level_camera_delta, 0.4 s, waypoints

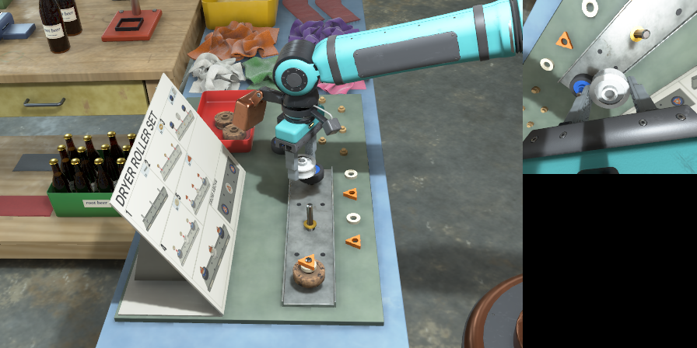R 31 767 1036, 0 100 0, -57 0 -82, 55. Camera 882, -4 60 80, 100 7 0

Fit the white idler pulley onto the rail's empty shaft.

R509505413499500500490
